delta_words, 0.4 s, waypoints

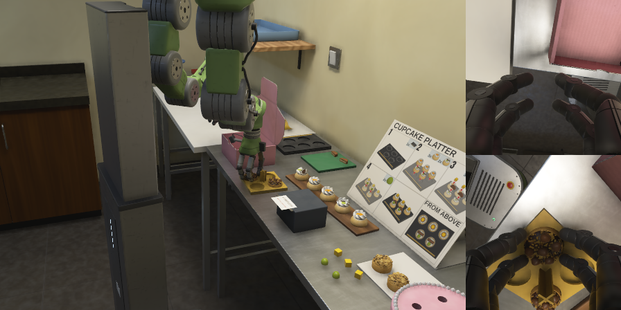R 75 696 1420, 0 100 0, 48 0 87, 36, tips 19 -26 146, 18 26 146, -18 28 146, -18 -28 146. L -60 580 1685, 0 100 0, 45 0 -90, 24, tips 18 20 147, 18 -20 147, -18 -20 147, -18 20 146. Base. Camera 724, 1 40 92, 100 -2 0

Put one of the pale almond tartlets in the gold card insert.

R up 2 open 6t499497500i500503501m500501500r500499501 L near 1 tipaway 0 open 1t500500500i500500500m500500500r500500500 B500500500
